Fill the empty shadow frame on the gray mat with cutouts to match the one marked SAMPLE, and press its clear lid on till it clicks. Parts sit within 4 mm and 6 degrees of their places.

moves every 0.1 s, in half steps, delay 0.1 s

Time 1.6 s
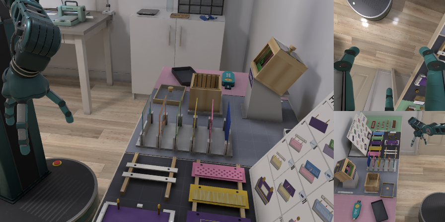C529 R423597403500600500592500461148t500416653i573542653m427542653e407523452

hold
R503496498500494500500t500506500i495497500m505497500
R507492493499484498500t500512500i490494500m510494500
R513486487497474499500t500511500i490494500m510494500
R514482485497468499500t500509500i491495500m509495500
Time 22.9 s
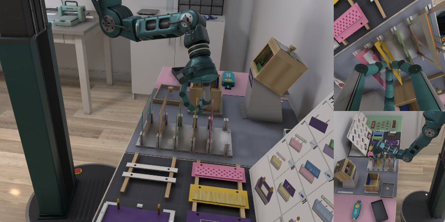C529 R526603447500600500462500593011t500486652i511506653m488507653e461552494

Rt500504501i495497500m505497500
R500498500t500505500i499499499m505497500
R500496500t500506499m506497499
R500490500t500503499i496498498m503498498
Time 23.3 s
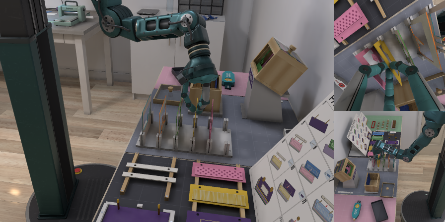C529 R526603447500600500462500593004t500490653i509505654m492505654e461552494

R500482500t500507496i487492494m510494494
R500464500t500513492i479488487m517490488
R500446500t500517490i475486483m522488484
R500426500t500516490
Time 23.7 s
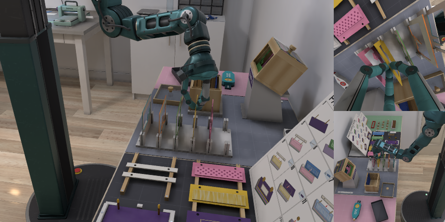C529 R526597446500600500462500593000t500493652i508505653m494504652e461551493

R501416504
R506412523501500502500
R507422546
R512442571499500503500
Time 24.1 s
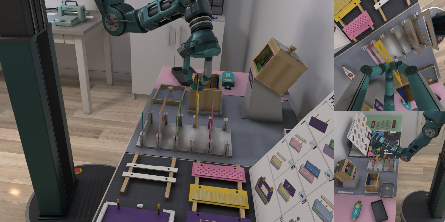C529 R526581449500600500463500593000t500493652i508505653m494503652e466549493

R514464592501500504500
R521480602
R528488602
R534496600501500502500
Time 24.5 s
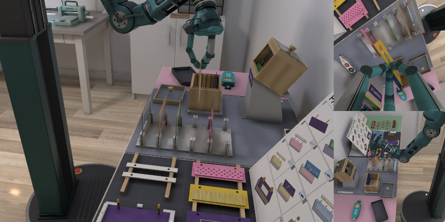C529 R530573468499600500463500593000t500493652i508505653m494503652e469549501

R539498597502500503500
R540500596
R540500596499500503500
R538502592
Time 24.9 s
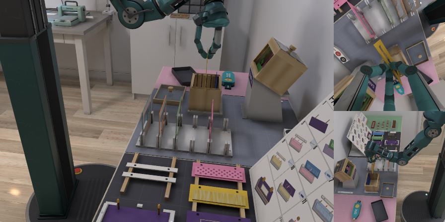C529 R538573488497600500463499593000t500493652i508505653m494503652e475546509

R534502583501500502500
R524504561
R516506542
R508508523
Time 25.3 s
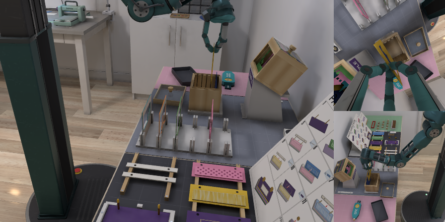C529 R544574503496600500463499593000t500493652i508505653m494503652e480542515

R506506513
R503504505
hold
hold
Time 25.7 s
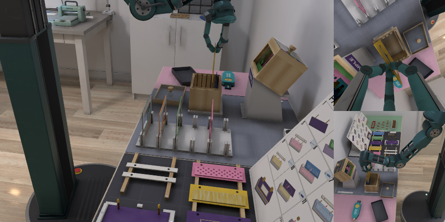C529 R545575506496600500463498593000t500493652i508505653m494503652e480542516

hold
R499506498501500502500
R497514499
R497520499501502502500
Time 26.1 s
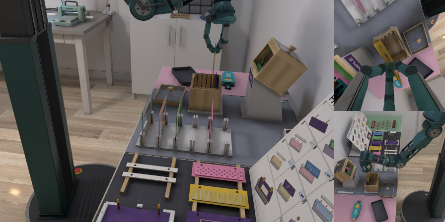C529 R545576506495600501463497593000t500493652i508505653m494503652e480542516

R500522500499502503500
R500524500
R500528500
R500540500
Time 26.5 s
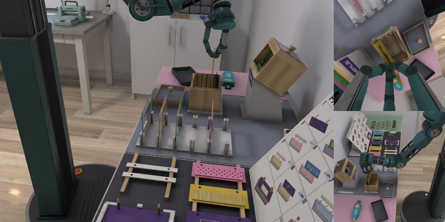C529 R545581506494600501463497593000t500493652i508505653m494503652e479543516

R500554500
R500568500
R500572500
R500564500
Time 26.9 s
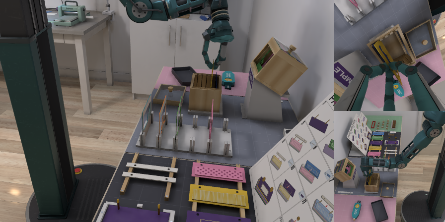C529 R545594506494600501463497593000t500493652i508505653m494503652e477545516

R500550500
R500534500
R498520501
hold
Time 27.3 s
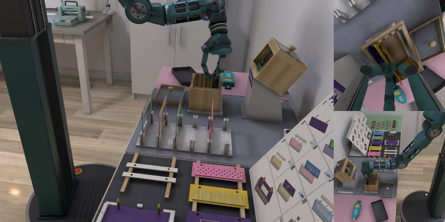C529 R545602506494600501463497593000t500493652i508505653m494503652e476545516

R500504500
hold
hold
Ri494497496
Ri505503500m516491489
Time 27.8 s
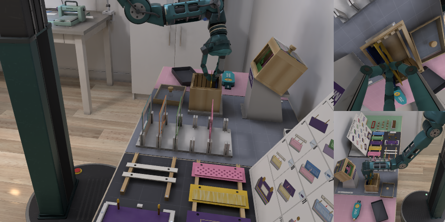C529 R545602506494600501463497593000t500493651i508505653m494503652e476545516

Rt500515491
Ri505503500
Ri505503500
R499502498501500502500i505503500
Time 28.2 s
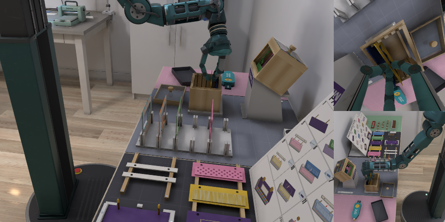C529 R545602506494600501463497593002t500494651i514508653m495503652e476545516

Ri505503500
hold
hold
hold
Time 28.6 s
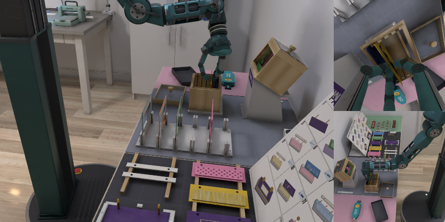C529 R545602506494600501463496593006t500494651i519511653m495503652e476545515

R500490500t500489501i496498499m491505500
R499478498t500484501i500500499m486508501
R497462495
R488454486
R466462467499500498500
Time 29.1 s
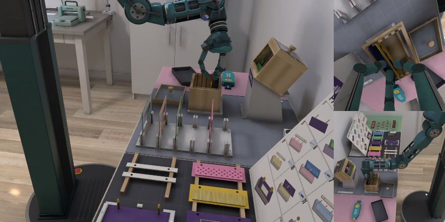C529 R544597505494600501463497593025t500479652i518511652m483510652e475546515

R444478446
R427492431499500498500t500501500m500500499
R422498424
R422500424499500498500m501500500
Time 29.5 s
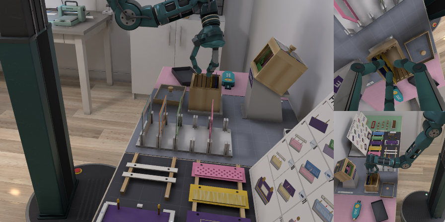C529 R533593494496600501463498593027t500478652i519511652m481511652e463553510

R424502426499500498500
R422502424499500498500
R421502426499500498500
R422500424
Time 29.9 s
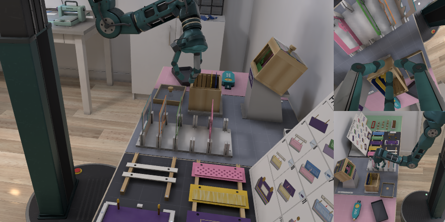C529 R516593479497600501463498593026t500479652i519511652m482511652e449557506

R422500424499500498500
R422502424498500497500
R424504426
R432512435
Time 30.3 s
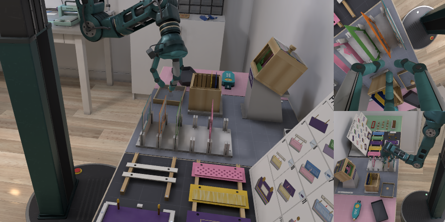C529 R500593463499600500463500593026t500479652i519511652m482511652e438559506

R441520445
R459524460
R474524476
R489516488499500498500
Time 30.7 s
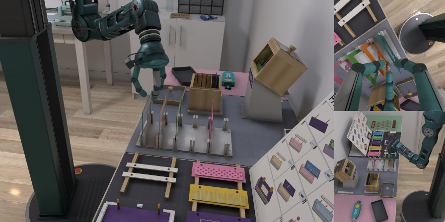C529 R490597453499600500463500593026t500479652i519511652m482511652e433560507

R494512494
hold
hold
hold
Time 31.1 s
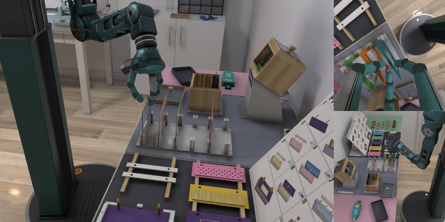C529 R488599452500600500463500593026t500479652i519511652m482511652e432560508

R500508500t500502500i498499500m502499500
R500516500t500504500i496498500m504497500
R500518500t500504500
R500512500t500504500i496498500m505497500
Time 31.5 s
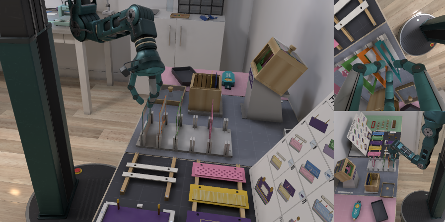C529 R488602452500600500463500593019t500482652i516509652m485509653e432560508

R500508500t500504500i496498500m505497500
R500504500500498500500t500504500i496498500m505497500
R500502500t500504500i496498500m505497500
Rt500504500i496498500m505497500
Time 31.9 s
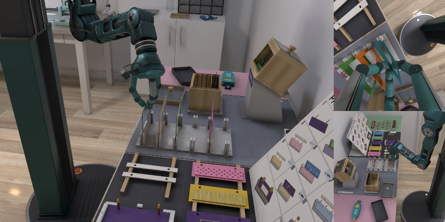C529 R488603452500600500462500593008t500487652i512507652m490506653e431560508

Rt500504500i496498500m505497500
R500496500t500505500i496497500m505497499
R500490500t500505500i500500499m504498499
R500482500t500505500i500500499
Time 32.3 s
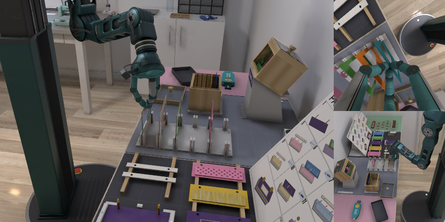C529 R488602452500600500462500593002t500491653i510506653m493504654e431560508

R500464500t500506497i490494495m510494494
R500446500t500511492i482489489m518490487
R503426501t500516489i477487484m524486482
R502416506
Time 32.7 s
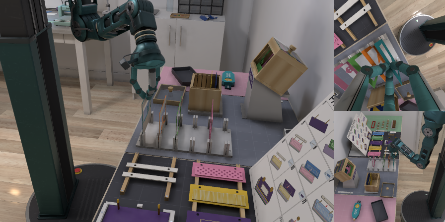C529 R488592452500600499462501593000t500493652i508505652m495503653e434560506

R505412525499500503500
R509420552m522487483
R516440581
R525464599
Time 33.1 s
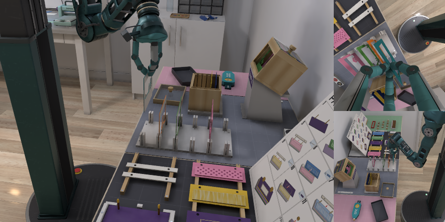C529 R490576461499600499462501593000t500493652i508505652m495503653e439559504

R547482598502500503500
R568492589
R584496578
R591500571
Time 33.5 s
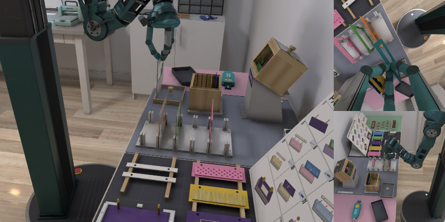C529 R503573480498600499462500593000t500493652i508505652m495503653e447558507

R594502567502500503500
R594502567
R594500567
R591500567
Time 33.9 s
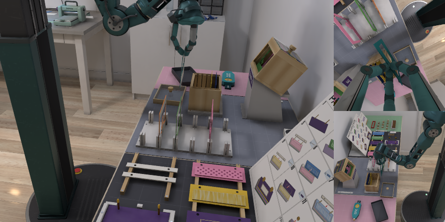C529 R522573493496600499462499593000t500493652i508505652m495503653e463553511

R585500561
R574502552500500500500
R555504538
R538508528502500499500
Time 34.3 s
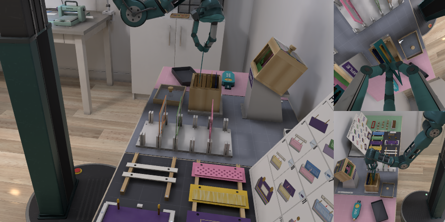C529 R537574504495600499462499593000t500493652i508505652m495503653e475546515

R523508516
R513506508
hold
hold
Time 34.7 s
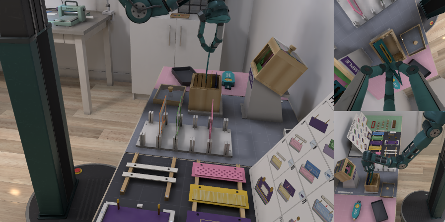C529 R540575506496600500462498593000t500493652i508505652m495503653e477545516

hold
R498508501501502497500
R497514499501504494500
R497518499500504493500
R499518498
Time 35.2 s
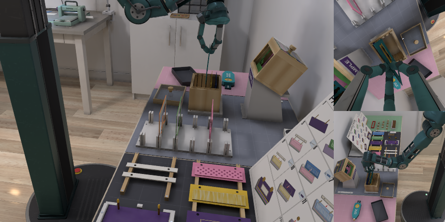C529 R540577506498600500464499593000t500493652i508505652m495503653e474546516

R498524501
R500530500
R500542500
R500554500
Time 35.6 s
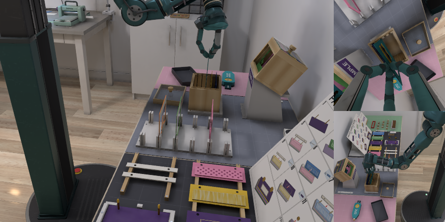C529 R540582506500600500464500593000t500493652i508505652m495503653e472548516

R500566500
R500572500
R500564500
R500552500
